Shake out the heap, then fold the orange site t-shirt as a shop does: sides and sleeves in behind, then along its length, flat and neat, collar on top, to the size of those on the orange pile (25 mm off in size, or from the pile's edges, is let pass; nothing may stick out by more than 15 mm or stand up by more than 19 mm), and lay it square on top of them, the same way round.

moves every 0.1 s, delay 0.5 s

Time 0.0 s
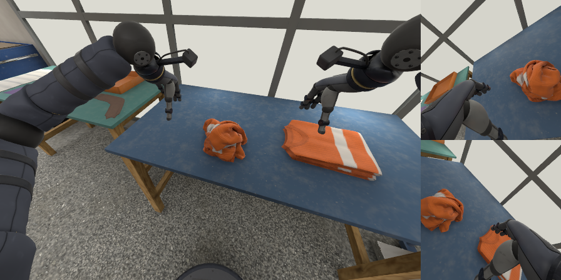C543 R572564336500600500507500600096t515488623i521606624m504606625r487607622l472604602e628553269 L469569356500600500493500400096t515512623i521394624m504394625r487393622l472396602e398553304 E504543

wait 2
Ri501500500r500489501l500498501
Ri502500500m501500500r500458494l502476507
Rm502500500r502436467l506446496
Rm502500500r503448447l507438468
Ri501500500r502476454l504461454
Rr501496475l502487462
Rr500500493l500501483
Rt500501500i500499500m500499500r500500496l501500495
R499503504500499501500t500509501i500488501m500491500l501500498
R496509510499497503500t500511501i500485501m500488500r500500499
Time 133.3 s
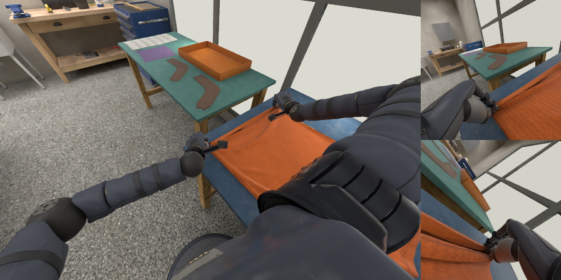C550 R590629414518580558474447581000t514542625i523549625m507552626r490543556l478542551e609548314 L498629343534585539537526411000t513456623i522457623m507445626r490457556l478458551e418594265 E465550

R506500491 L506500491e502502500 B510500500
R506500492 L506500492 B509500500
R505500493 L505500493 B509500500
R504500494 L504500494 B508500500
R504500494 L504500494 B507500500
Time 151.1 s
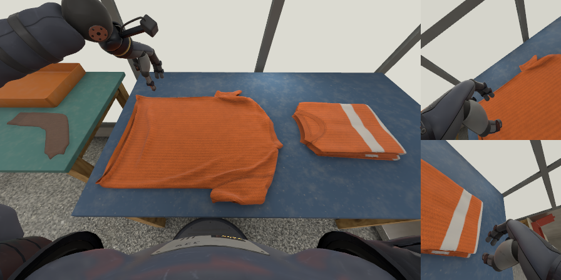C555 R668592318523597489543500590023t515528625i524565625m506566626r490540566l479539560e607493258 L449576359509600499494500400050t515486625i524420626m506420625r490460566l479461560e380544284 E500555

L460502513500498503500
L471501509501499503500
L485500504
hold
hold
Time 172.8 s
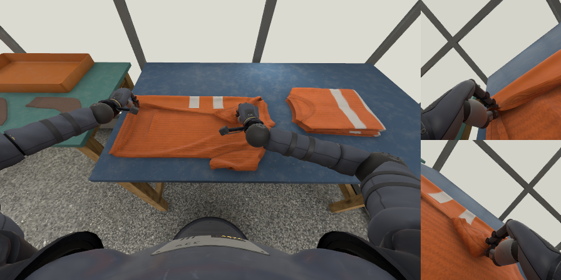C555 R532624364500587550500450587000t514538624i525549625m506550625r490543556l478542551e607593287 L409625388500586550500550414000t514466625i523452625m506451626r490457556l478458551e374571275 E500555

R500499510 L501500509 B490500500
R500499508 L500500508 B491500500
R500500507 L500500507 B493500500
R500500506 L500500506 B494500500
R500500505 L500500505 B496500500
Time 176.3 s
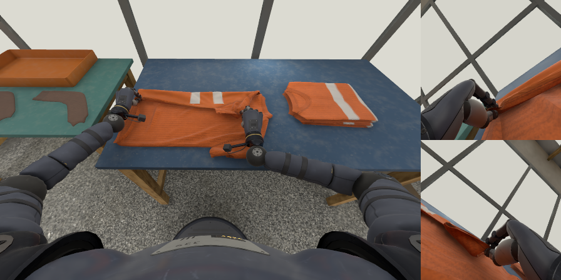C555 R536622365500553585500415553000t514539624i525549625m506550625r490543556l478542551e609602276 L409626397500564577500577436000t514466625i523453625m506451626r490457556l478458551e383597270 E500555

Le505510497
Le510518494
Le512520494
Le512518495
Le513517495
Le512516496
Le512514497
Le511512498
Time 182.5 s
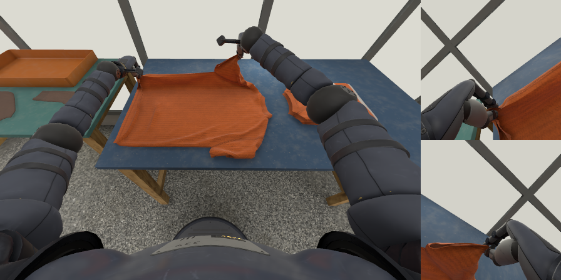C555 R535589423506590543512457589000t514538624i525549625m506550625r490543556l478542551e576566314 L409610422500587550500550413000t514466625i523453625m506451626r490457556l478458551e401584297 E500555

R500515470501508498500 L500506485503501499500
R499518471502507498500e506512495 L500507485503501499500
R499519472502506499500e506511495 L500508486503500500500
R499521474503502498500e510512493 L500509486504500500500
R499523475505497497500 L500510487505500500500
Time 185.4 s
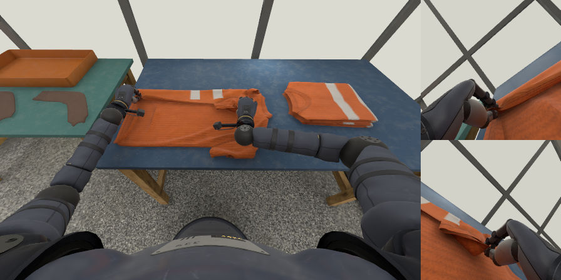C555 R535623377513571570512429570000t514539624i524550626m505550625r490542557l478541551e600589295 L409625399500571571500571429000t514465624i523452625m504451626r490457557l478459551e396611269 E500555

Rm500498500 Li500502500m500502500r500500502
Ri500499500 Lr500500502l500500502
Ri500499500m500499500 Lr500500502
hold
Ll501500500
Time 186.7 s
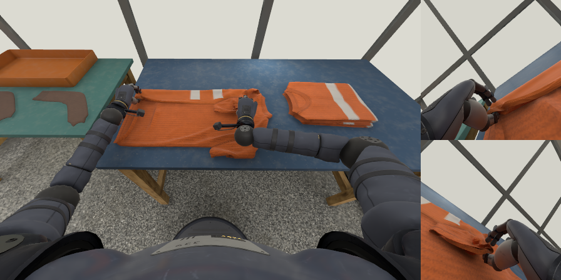C555 R535623374512571570512429570020t515529624i524564625m506564625r490540566l479539559e602589294 L409625397500571571500571429020t515471624i524435626m507436625r490459566l479461559e395612266 E500555

R519478506487493500500 L498480484489500500500e477471499
R523480513486494499500 L498480485488500500500
R525480517486495499500 L498481486487500500500
R526481518486496499500 L497481486487500500500
R526482519486496499500e506473498 L497480485487500500500
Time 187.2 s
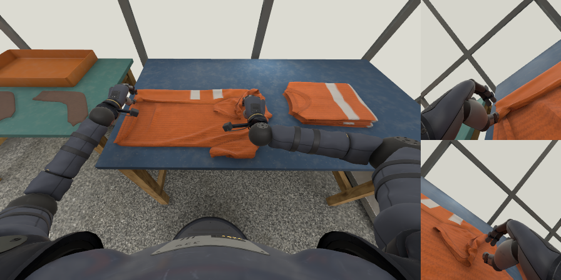C555 R539614366501580559502440580020t515529624i524564625m506564625r490540566l479539559e614577288 L409617386500578563500563422020t515471624i524435626m507436625r490459566l479461559e383602261 E500555

R526482519487496499500e503475500 L497480485487500500500
R526482519487496499500e500477503 L497481486488501500500
R526483519487496499500 L497482486488501500500
R525482519487495500500 L498482487488500500500
R520485515489496500500 L498483489490500500500
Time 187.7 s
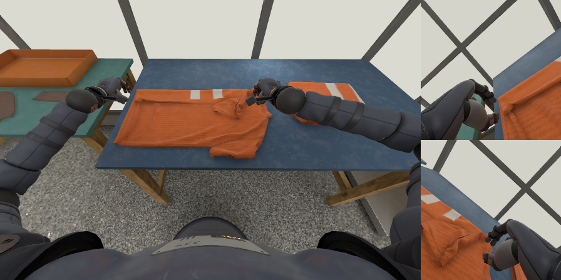C555 R552604373499593537493463593020t515529624i524564625m506564625r490540566l479539559e621562285 L407607378500590544501544410020t515471624i524435626m507436625r490459566l479461559e375588262 E500555

R514489511492497499500 L499489491492500500500
R508494506 L499494495
hold
R500500500500500500500
hold
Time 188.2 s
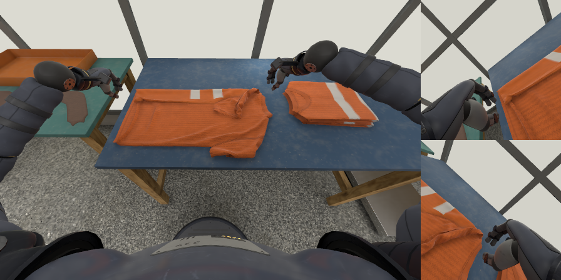C555 R566593383498599512484487598020t515529624i524564625m506564625r490540566l479539559e619552288 L406596368500598521500521402020t515471624i524435626m507436625r490459566l479461559e373580266 E500555

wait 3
R497503502500497500500t500492500i500508500m500508500
R493507506499493500500t500488500i500512500m500512500
R488511510498489499500
R484513513498486499500
R483514514499484499500
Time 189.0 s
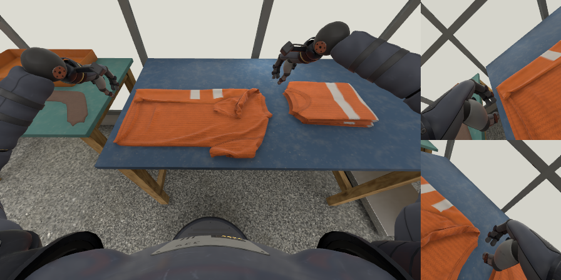C555 R569592385498600509483491598020t515529624i524564625m506564625r490540566l479539559e618551290 L406594367500598518500518402020t515471624i524435626m507436625r490459566l479461559e373579267 E500555

R484514513499484499500
R484514513498485499500
R484514513498485499500
R484514513499484499500
R485514513499484499500
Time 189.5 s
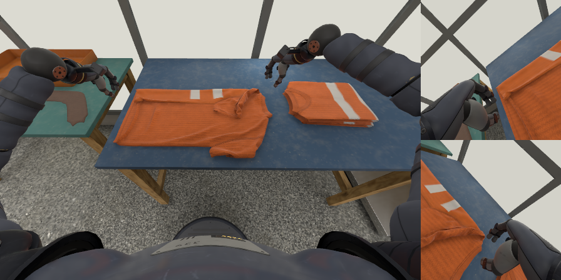C555 R562597390498600506462494592043t515518624i524576626m506576625r490540566l479539559e611554296 L406594367500598518500518402020t515471624i524435626m507436625r490459566l479461559e373579267 E500555

R487514512498484499500
R488515511498485499500
R488519510500490499500
R488523509e478508508
R491527507e481509507
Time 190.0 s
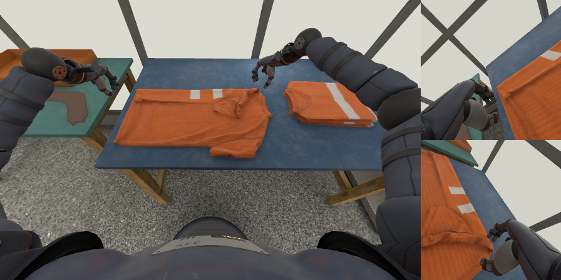C555 R554604396499600502439498579044t515517624i524576626m506576625r490540566l479539559e598560305 L406594367500598518500518402020t515471624i524435626m507436625r490459566l479461559e373579267 E500555

R494528505500500500500e483511504
R496525503
R497517503
R499508502
R500502500
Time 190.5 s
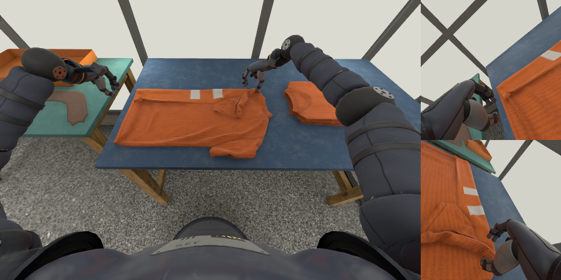C555 R547615402500600500426500567044t515517624i524576626m506576625r490540566l479539559e584565311 L406595367500598518500518402020t515471624i524435626m507436625r490459566l479461559e373579267 E500555

hold
hold
R500500500t500505500i500495500m500496500
Rt500506500m500495500
Ri500495500m500495500
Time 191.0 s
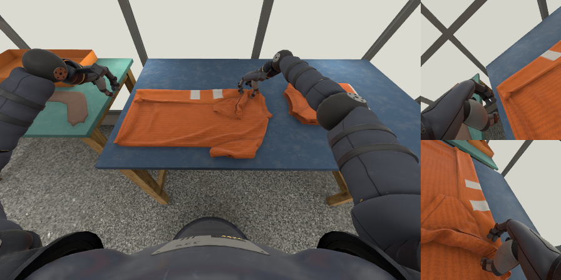C555 R546625403500600499426500567044t515517624i524576626m506576625r490540566l479539559e579569312 L406595367500598518500518402020t515471624i524435626m507436625r490459566l479461559e373579267 E500555

Rt500504500i500494500m500495500
Rt500504500i500495500m500495500
Rt500504500i500494500m500495500
Rt500504500i500494500m500495500
Rt500504500i500494500m500495500
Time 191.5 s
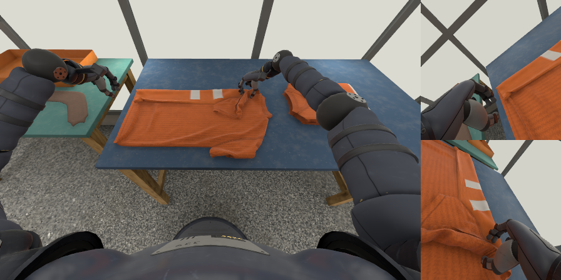C555 R546625403500600500426500567034t515522624i524572626m506572625r490540566l479539559e579569312 L406595367500598518500518402020t515471624i524435626m507436625r490459566l479461559e373579267 E500555

Rt500504500i500494500m500495500
Rt500505500i500494500m500495500
Rt500505500i500494500m500495500
Rt500505500i500494500m500495500
Rt500505500i500494500m500495500
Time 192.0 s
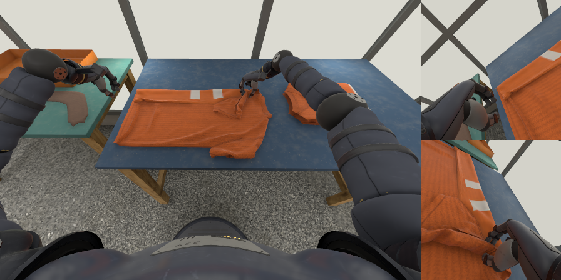C555 R546625403500600500426500567021t515528624i524563626m506564625r490540566l479539559e579569312 L406595367500598518500518402020t515471624i524435626m507436625r490459566l479461559e373579267 E500555

Rt500505500i500494500m500495500
Rt500505500i500493499m500495500
Rt500505500m500495500
Rt500506500i499496499m500495500
Rt500507500m500494500
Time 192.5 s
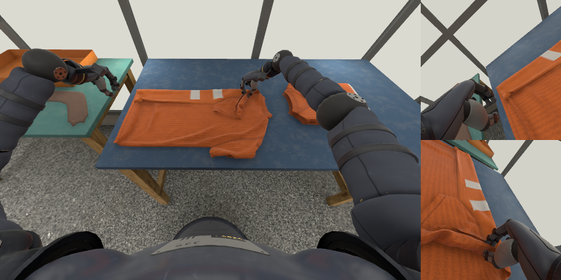C555 R546625403500600500426500567006t515535625i524554626m506557625r490540566l479539559e579569312 L406595367500598518500518402020t515471624i524435626m507436625r490459566l479461559e373579267 E500555

Rt500507499m500497499
Rt501517494i497491497m499492496r500500499l500500499
Rt503529487i495486494m498486492r500500497l500500498
Rt505538480i493481491m497482488l501500497
Rr500500497
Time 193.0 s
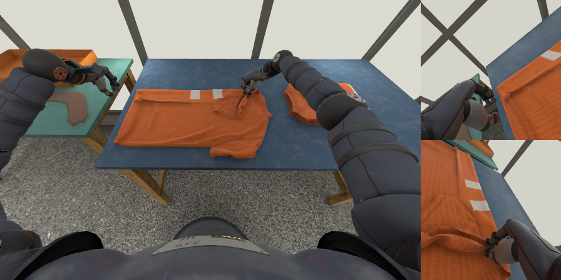C555 R546625403500600500426500567000t515538626i525550626m507551627r490540566l479539559e579569312 L406595367500598518500518402020t515471624i524435626m507436625r490459566l479461559e373579267 E500555

Rt505537481r500500497l501501497
hold
Rr500500497l500500498
Rr500500497l500500498
Rl500500498
R502500499502500502500r499501498l500501498
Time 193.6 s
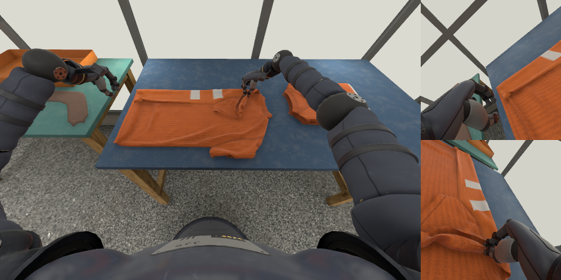C555 R546625403500600500426500567000t515540625i524548625m507551626r490540562l479539556e579569312 L406595367500598518500518402020t515471624i524435626m507436625r490459566l479461559e373579267 E500555

R503499497505500505500r499501498
R506498495507500508500l500501499
R508497494509500510500r500501499l500501499
R508497494510500511500
R507498494510500511500r500502499l500501499
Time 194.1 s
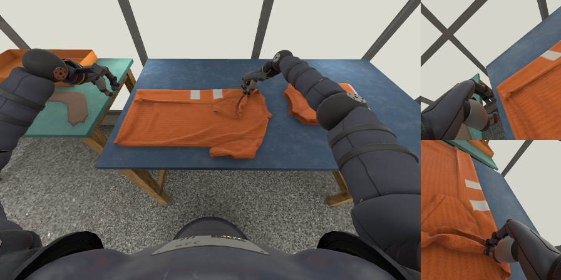C555 R546625403499600501426499567000t515540625i524548625m507551626r490541558l479540553e580569312 L406595367500598518500518402020t515471624i524435626m507436625r490459566l479461559e373579267 E500555

R507498494510500511500
R507499494510500512500
R507501494510500512500
R507503495510500511500
R507503495510500511500
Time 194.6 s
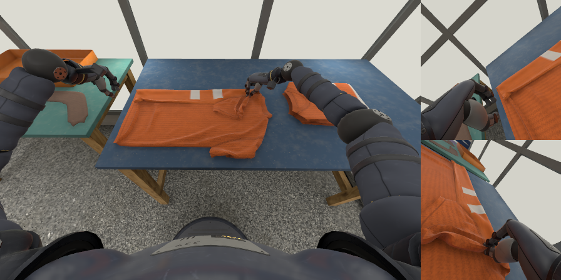C555 R549624401481597517428475565000t515540625i524548625m507551626r490542556l478541551e596576303 L406595367500598518500518402020t515471624i524435626m507436625r490459566l479461559e373579267 E500555

R507503495510500511500
R507503495510500511500
R506503495510500511500e497521488
R505503496508500509500
R503502497506500506500m497483490
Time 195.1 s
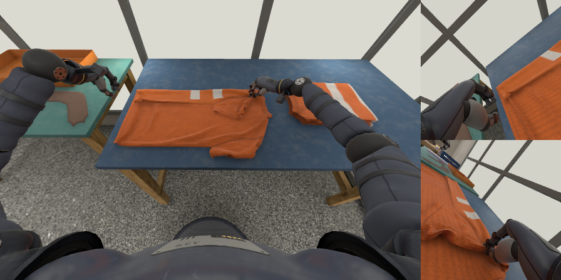C555 R552624399460584536437446557000t515540625i524548625m507550626r490543556l478542551e602588294 L406595367500598518500518402020t515471624i524435626m507436625r490459566l479461559e373579267 E500555

R501502498503500503500
hold
hold
hold
Rt504533483i495486493m498486491r500500501l500500501
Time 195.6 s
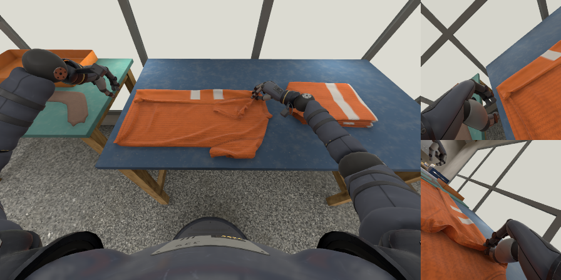C555 R554624397449572547447430548000t515540625i524548625m507550626r490543556l478542551e601598288 L406595367500598518500518402020t515471624i524435626m507436625r490459566l479461559e373579267 E500555

Rt502517492i498498498m499496495r500499502l500500503
Rt501498498i500510500m500509499r500499505l500499505
Rt501490499i501514501m500513500r500498505l501498504
Rt501488500i500516500m500513501r500499504l501499503
Ri500509500m500508501
Rt500496501i500502500m500502501r500500502l500500502
Rm500499500r500500502
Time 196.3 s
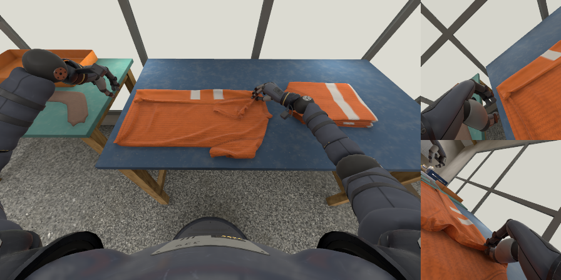C555 R554625397448571547447430548000t514541624i523550625m506552625r490542557l478542552e601599287 L406595367500598518500518402020t515471624i524435626m507436625r490459566l479461559e373580267 E500555

Rt500501500r500500502l500500502
Rr500500502l500500501
hold
Rl501499501
Rr500499501
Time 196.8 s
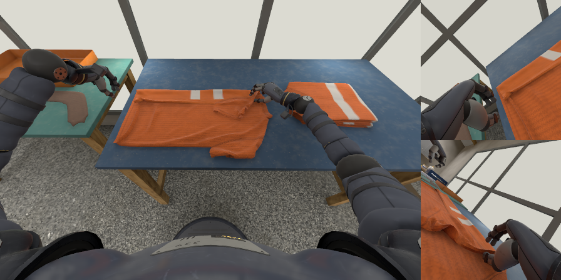C555 R554625397448571547447430548020t515529625i524564626m506564625r490541563l478540557e601599287 L406595367500598518500518402020t515471624i524435626m507436625r490459566l479461559e373579267 E500555

R504498497
R510496492500499501500
R515491488499501499500
R515484486496504496500
R515478483493506493500
R513474481491506492500
R510477479490507492500
R507484479490509494500e530455486
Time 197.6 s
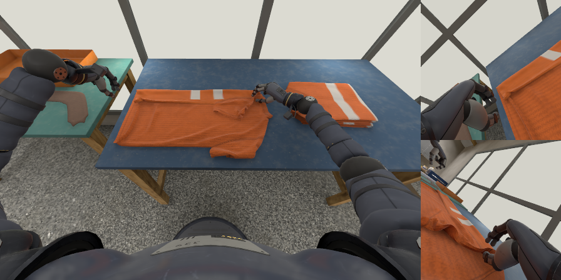C555 R558623394448571547447430548018t515531624i524564626m506564625r490540566l479539559e605598284 L406595367500598518500518402020t515471624i524435626m507436625r490459566l479461559e373579266 E500555

R505488478490511496500
R504488477490511496500
R503488474489511496500
R504489473489511496500
R505489473489512496500
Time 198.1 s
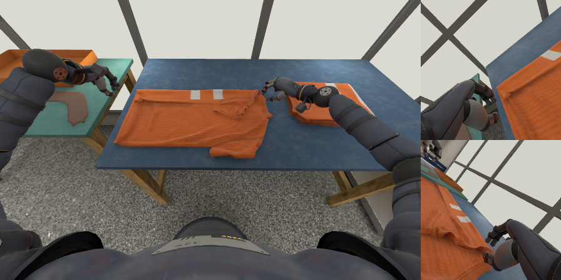C555 R565612384465584541446446565018t515530624i524564626m506564625r490540566l479539559e623579276 L406595367500598518500518402020t515471624i524435626m507436625r490459566l479461559e373579267 E500555

R505488473489512496500
R505487474490512496500
R505488474490511496500
R505488473489511496500
R505488473489511496500
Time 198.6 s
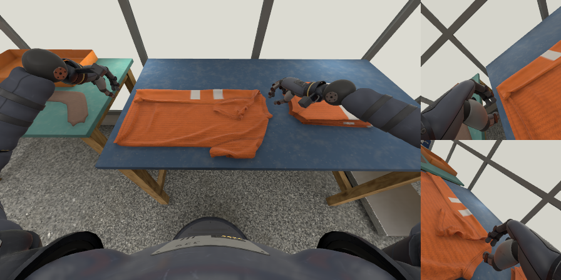C555 R568606369480593530458464584018t515530624i524564626m506564625r490540566l479539559e631563268 L406595367500598518500518402020t515471624i524435626m507436625r490459566l479461559e373579267 E500555

R504488473490511495500
R504488473489511495500
R504490476490509496500
R503492482492507497500
R502495488495504498500
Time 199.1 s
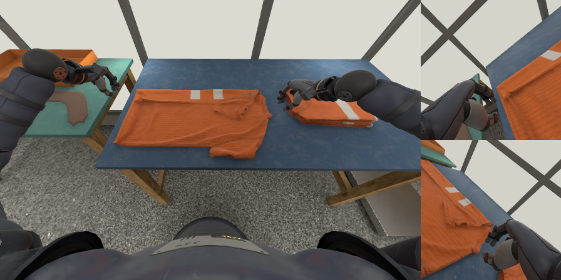C555 R571600354492599515476484596018t515530624i524564626m506564625r490540566l479539559e634559263 L406595367500598518500518402020t515471624i524435626m507436625r490459566l479461559e373579267 E500555

R501498495498502499500
R500500499
hold
hold
hold
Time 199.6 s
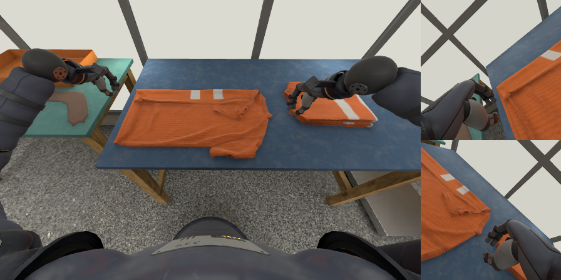C555 R574595343500600501491499600018t515530624i524564626m506564625r490540566l479539559e634556262 L406595367500598518500518402020t515471624i524435626m507436625r490459566l479461559e373579267 E500555

hold
R499500500
hold
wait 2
R493503495500498500500t500491500i500509500m500509500 L501502492498500500500t500508500i500492500m499492500
R484506488500495500500t500489500i500511500m500511500 L503506482497500500500
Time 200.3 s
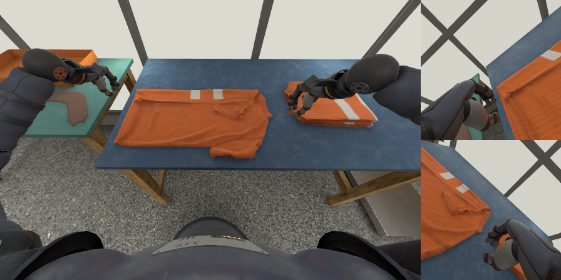C555 R573595342500600501491499600018t515530624i524564626m506564625r490540566l479539559e634556262 L406595367500598518500518402020t515471624i524435626m507436625r490459566l479461559e373579267 E500555

R474509481500493500500e499499503 L505509472495500500500
R468511476500491500500m500504500 L506512465494500500500
R466513474500490500500 L507514462493500500500
R466515474499489500500 L508515462492500500500
R466518475499489500500 L508517463492500500500
R466521477500490500500 L507521466494500500500
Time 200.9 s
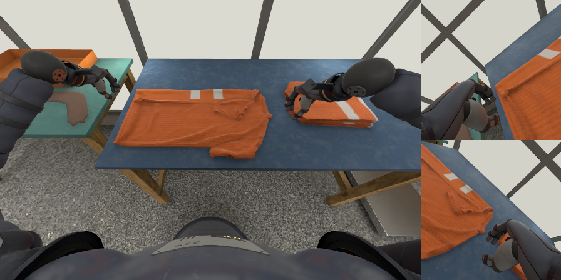C555 R569597339500600500487500599035t515522624i524572626m506572625r490540566l479539559e634556263 L407596362500599515500515401033t515477624i524429626m506429625r490459566l479461559e370578262 E500555

R469526481500491500500 L506528471496500499500
R473530486500493500500 L504533477
R480528491500495501500 L503530484
R487521495500496501500e494508508 L502523490500501500500
R494511497 L502512495
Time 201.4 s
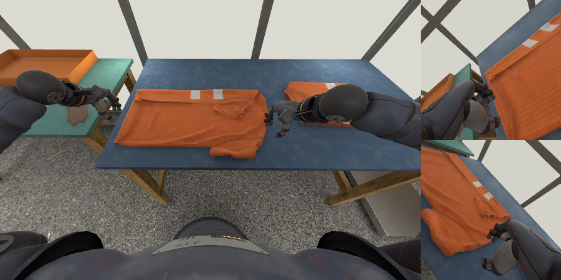C555 R550605325500600500468500595040t515520624i524575626m506574625r490540566l479539559e631560269 L411605341499600502500502400036t515478624i524428626m506428625r490459566l479461559e365572250 E500555

R498503499 L500504499
hold
hold
hold
hold
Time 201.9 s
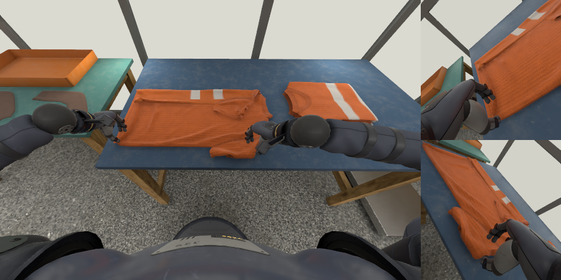C555 R539618319500600500458500591040t515520624i524575626m506574625r490540566l479539559e628566274 L413619332500600500500500400036t515478624i524428626m506428625r490459566l479461559e363567243 E500555

hold
R501500500
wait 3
R500503500 L500503499
R500507499501500500500 L500506499501500500500
R500512499503500501500 L499511500503500500500
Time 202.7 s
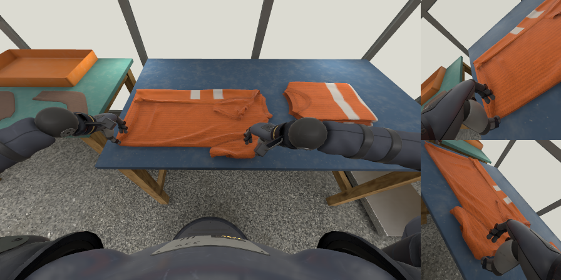C555 R539618319500600500458500591040t515520624i524575626m506574625r490540566l479539559e628566274 L413620332500600500500500400036t515478624i524428626m506428625r490459566l479461559e363568243 E500555

R500515499504500502500 L499514500503500500500
R500516499504500502500 L499515499503499500500
R501516499504500502500 L500514499503499500500
R501513499504500501500 L500512499503500500500
R500509499503500501500 L500508500
R500505499 L499504500501500500500
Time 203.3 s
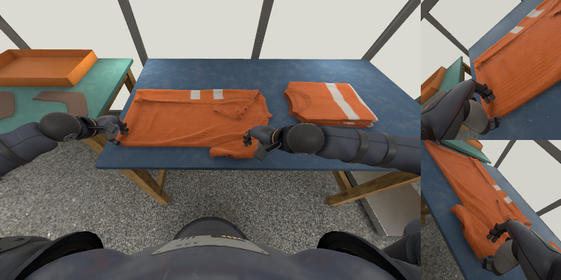C555 R539623319498600504458496591040t515520624i524575626m506574625r490540566l479539559e628568273 L412624332500600503500503400036t515478624i524428626m506428625r490459566l479461559e363567242 E500555

L500502500
Lm501500500
Rt500499501
hold
Rt500503501i500495500m500496500 Lt500496500i500505499m500504500
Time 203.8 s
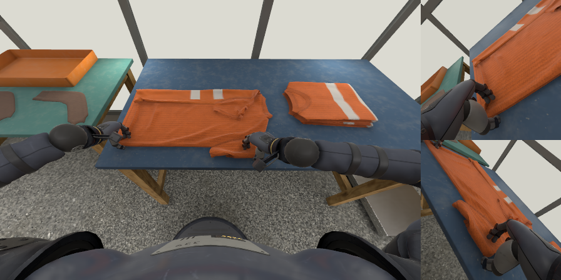C555 R539629319496599509458490590040t515520624i524575626m506574625r490540566l479539559e629572270 L412629332500600507500507400036t515479624i524428626m506428625r490459566l479461559e363568241 E500555

Rt500504500i500494500m500495500 Li500506499m500505500
Rt500505500i500494500m500495500 Li500506500
Rt500506500i500494500m500495500 Lt500496500i500504500m500505500
Ri500494500m500495500 Lt500496500i500504500m500505500
Rt500506500i500493500m500495500 Lt500496500i500505500m500505500
Rt500507499i500493499m500495500 Lt500495500m500505500
Rt500507499i500493499m500495500 Lt500495500i500504500m500505500
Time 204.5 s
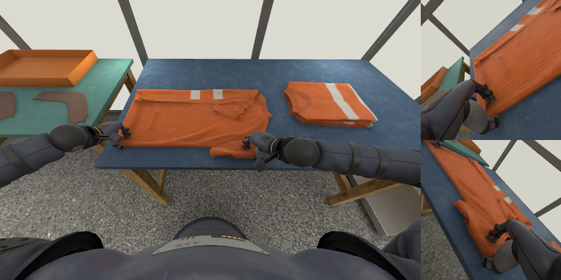C555 R539628319496600509458490590034t515521625i524570626m506571625r490540566l479539559e629572271 L412629332500600507500507400030t515477624i524432625m507431625r490459566l479461559e363568242 E500555

Rt500507499i500493499m500495500 Lt500495500i500505500m500505500
Ri500495500m500495500 Lt500494500i500505500m500505500
Rt500505500i500495500m500495500 Lt500494500i500505500m500505500
Ri500495500m500495500 Lt500494500i500505500m500506500
Rt500505500i500494500m500495500 Lt500493500i500505500m500506500
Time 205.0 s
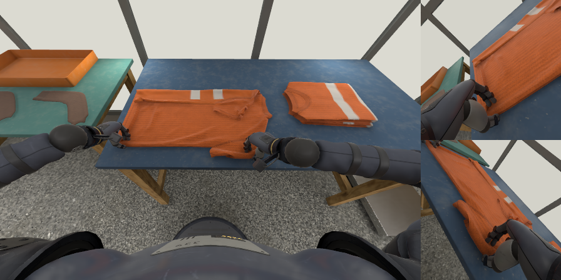C555 R539628319496600509458490590022t515526625i524561626m506563625r490540566l479539559e629572270 L412629332500600507500507400020t515473624i524438625m507438625r490459566l479461559e363568241 E500555

Rt500505500i499494500m500495500 Lt500493500i500506500m499506500
Rt500506500i499493499m500495500 Lt500492499i500506499m499506499
Rt500506500i499493498m500494500 Lt500491499i500506498m500505499
Rt501507499m500494499 Lt500491499
Rt501508499m500495499 Lt500492499i499501500m500501499
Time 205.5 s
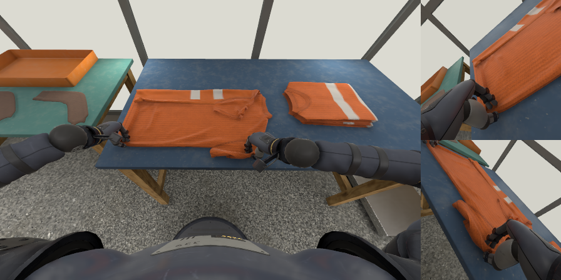C555 R539629319496599509458490590009t515531624i524555626m506556625r490540566l479539559e629572270 L412629332500600507500507400007t515468625i524445626m507446626r490459566l479461559e363568241 E500555

Rt501510497i498495498m499495497 Lt501482494i497506498m499508496r500500499l500500499
Rt503523492i496489496m498489494r500500498l500500498 Lt503470487i495512495m498514492r500500497l500500497
Rt504534484i494483492m498484490r500500497 Lt505462480i494517492m497519489
Rt505536482i493481491m499483489l501500497 Lr500500497
R500502500r500500497 Lr500500497l501499498
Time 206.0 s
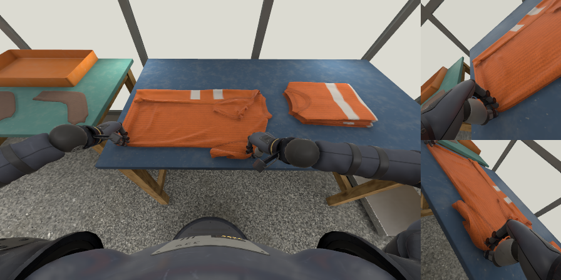C555 R539628319496599510458490590001t514535625i525550626m507550626r490540566l479539559e629572270 L412629332500600507500507400000t515464626i525451625m507450626r490459566l479461559e363568241 E500555

Rm499484490r500500497l501501498 Ll501499498
Rl500500498 Lt504461481r500500497l501499498
Rr500500497l500500498 Ll500500498
Rl500500498 Lr500499497l500500498
Rr500501497l500501498 Li493517492l500500498
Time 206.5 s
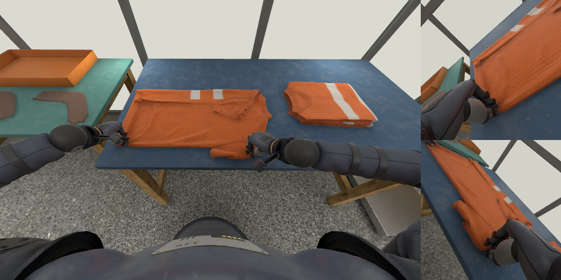C555 R539629319496599510458490590000t515538625i524550626m506548625r490540562l479539556e629572270 L412629332500600507500507400000t516462626i524452625m506453625r490460561l479460556e363568241 E500555

Rl500501498 Lr500499498l500499498
Rl500501498 Lt504461480r499499498
Rr500501498
Rl500501499 Lr499499499l500499499
Rr499501499 Lr500499499
Rr499502499
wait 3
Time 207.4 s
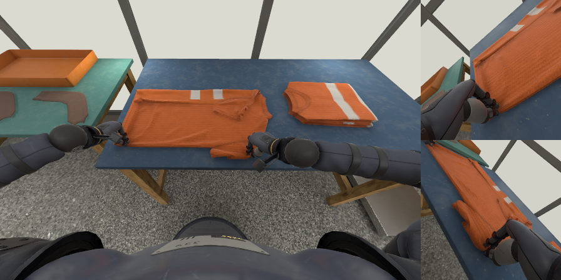C555 R539629319496599510458490590000t515538625i524550626m506548625r490543556l478542551e629572270 L412629332500600507500507400000t516462626i525452625m506453625r490457556l478458551e363568241 E500555

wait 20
R500498500498500500500 L499500500499500500500
R500494501497501501500 L499497501498500500500
R500489503496503502500 L499493502497500500500i493516492
R500485503495504502500 L499490502497500500500
R501484502494503502500 L499489501497500501500
R501484502494503502500 L499489501497500501500
R501486502495503501500 L500491501497500500500
R500490502496502501500 L500493501
